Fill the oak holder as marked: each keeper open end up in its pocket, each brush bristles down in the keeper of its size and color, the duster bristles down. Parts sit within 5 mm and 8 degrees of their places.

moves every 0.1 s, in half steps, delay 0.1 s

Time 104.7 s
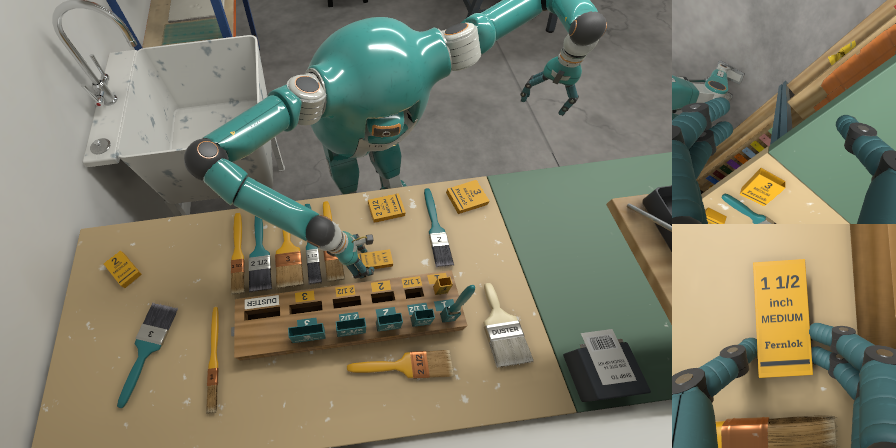C563 R508749351548588505511500401042t500470645i512529647m488529646e419668379 L641710453500600500579500439092t500555646i512446647m488446647e646672525

Rt500497500i500504500m500504500
Rt500496500i500505500m500506501
Rt500494500i500506500m500509501
Rm500509501
Rm500509500
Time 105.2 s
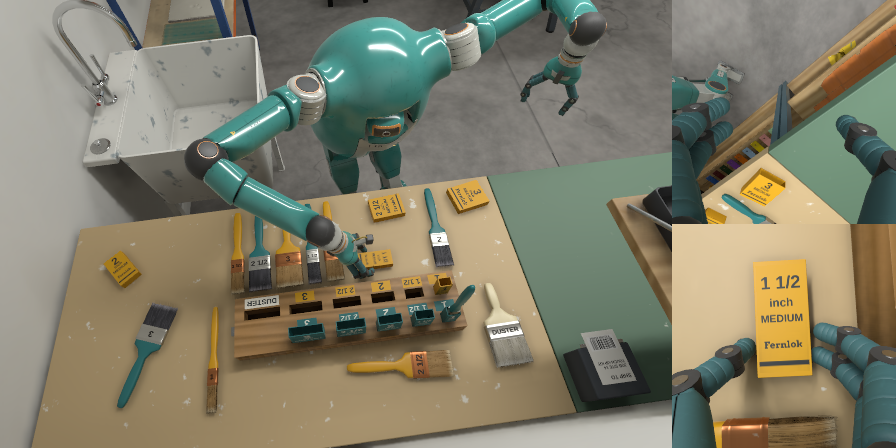C563 R508749351548588505511500401051t500465645i512534647m488532646e419668379 L641710453500600500579500439092t500555646i512446647m488446647e647672525

Ri500501500m500508500
hold
hold
hold
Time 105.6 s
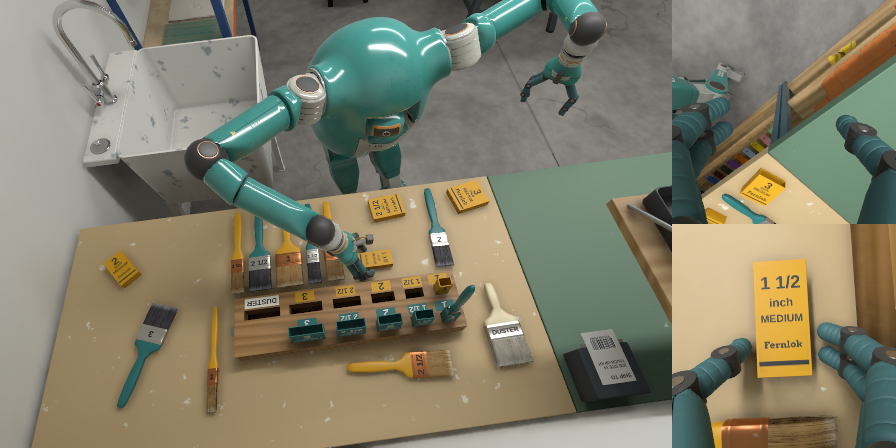C563 R508749351548588505511500401058t500463645i512536647m488539646e419668379 L641710453500600500579500439092t500555646i512446647m488446647e647672525

R502484504t500501500i500499500m500500501
R506464508502500506500t500505499i500496499m500496500
R518446516504500522500t500506499i500495499m500494499
R530442520504498538500t500506499m500495499
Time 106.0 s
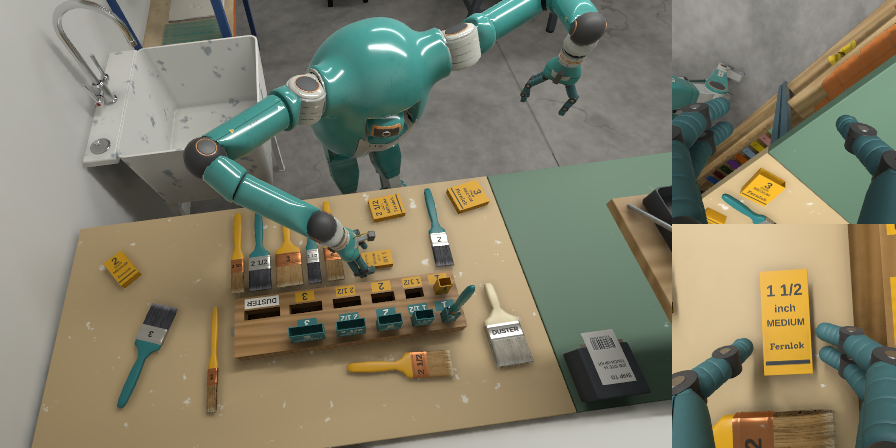C563 R509744352544589506511501401054t500465645i512534646m488538647e419666379 L641710453500600500579500439092t500555646i512446647m488446647e647672525

R542452512502498552500t500497501i500502501m500498501
R548464498498498562500i500503501m500500501e642458437
R546474490492498564500e656456449
R540482488486498556500i500501500e646468467
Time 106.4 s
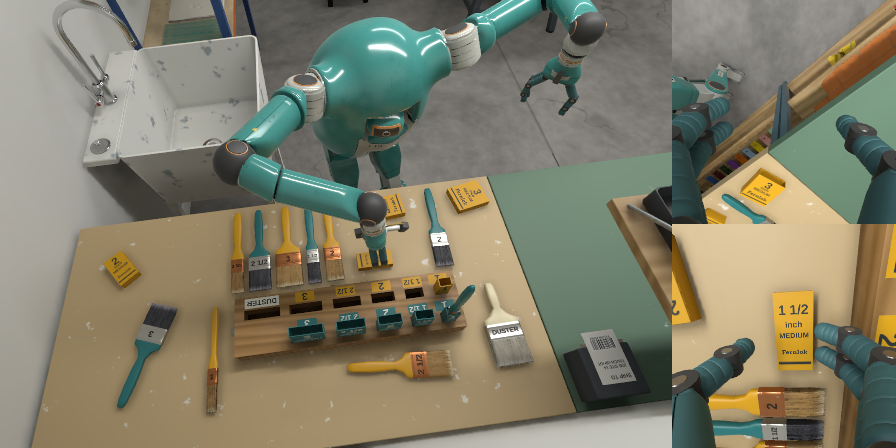C563 R517735354506600507511506401053t500465646i512535647m488535647e439659369 L641710453500600500579500439092t500555646i512446647m488446647e647672525

R528498494486500540500e606482483
R518510498488500522500
R508508500
R502502500498500502500
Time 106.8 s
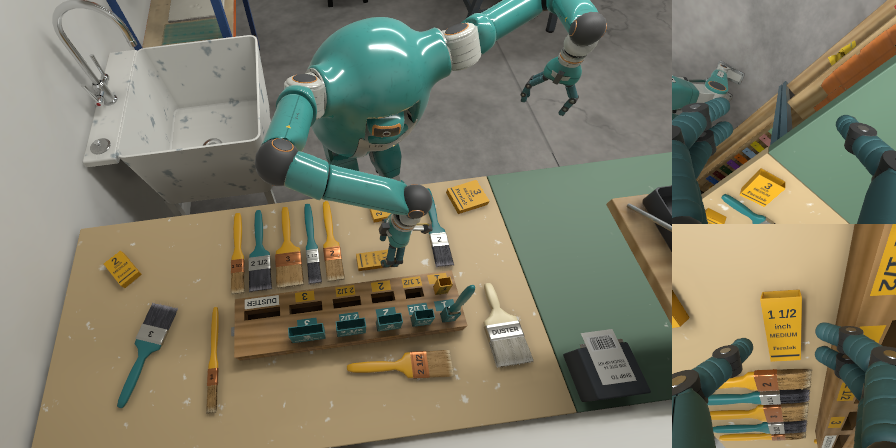C563 R522734353480598498511500401054t500464646i512535647m488535647e463654365 L641710453500600500579500439092t500555646i512446647m488446647e647672525

hold
hold
R500512500
R498526502
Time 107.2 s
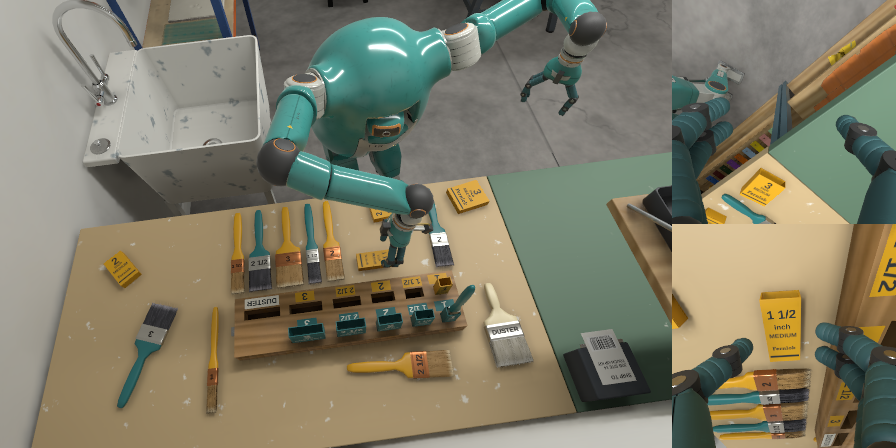C563 R522735352479598497510500401054t500464646i512535647m488535647e464654365 L641710453500600500579500439092t500555646i512446647m488446647e647672525

R498540502502498500500
R498548502
R498548502
R500542502
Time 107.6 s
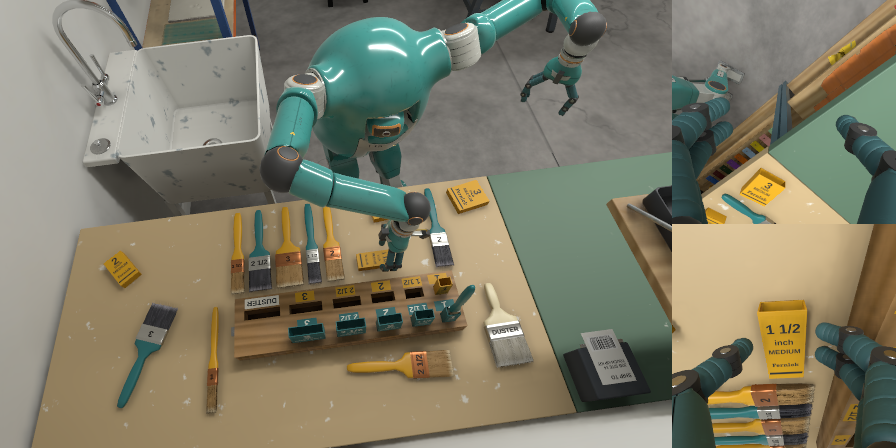C563 R521742353479598498511501401054t500464646i512535647m488535647e464658363 L641710453500600500579500439092t500555646i512446647m488446647e646672525

R500532500
R500522500
R500512500
hold
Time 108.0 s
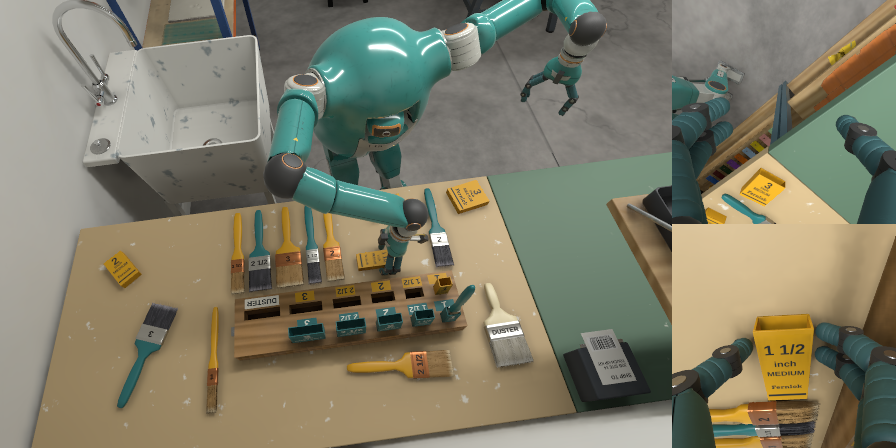C563 R521750353479598498511500401054t500464646i512535647m488535647e466662362 L641710453500600500579500439092t500555646i512446647m488446647e646672525

hold
Rt500504500i500496500m500496500
Rt500512500i500488500m500488500
Rt500502500i500498500m500498500
Rt500506499i500494499m500495499
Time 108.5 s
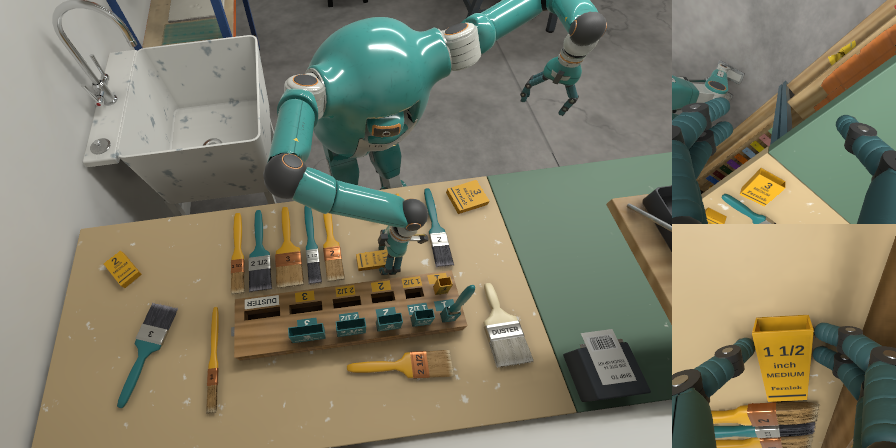C563 R521750353480598498511500401047t500468646i512532647m488531647e466662362 L641710453500600500579500439092t500555646i512446647m488446647e646672525

Rt500505498
Rt500506498i500494499m500495499
Rt500505499
Rm500495499
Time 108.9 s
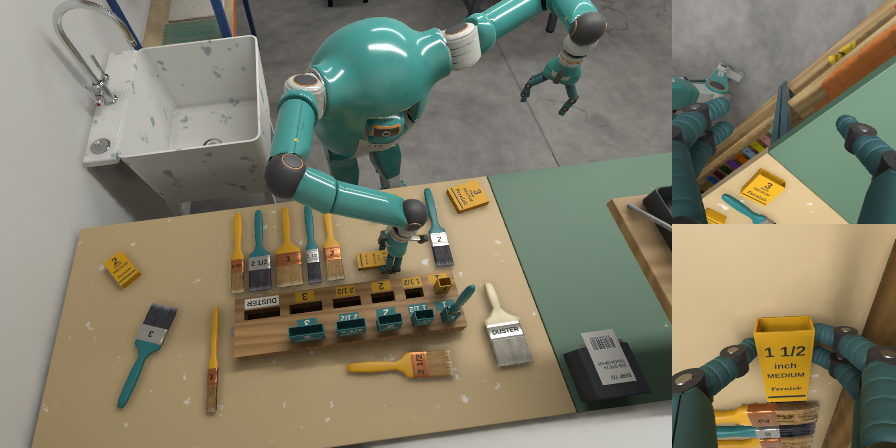C563 R521750353480598498511500401042t500471645i512530646m488530647e466662362 L641710453500600500579500439092t500555646i512446647m488446647e647672525

hold
R500498500
R502480504498506500500
R504458508494514498500e498468510
R510448510482532494500
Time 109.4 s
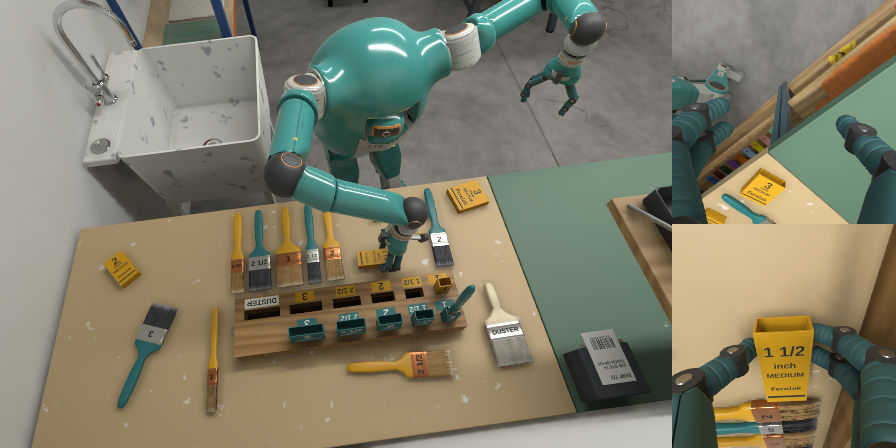C563 R522747354480598498508499400041t500471645i512529646m488529646e465661362 L641710453500600500579500439092t500555646i512446647m488446647e647672525

R516446508470552492500
R522450500462564488500
R524452492456568484500
R526454482452568478500
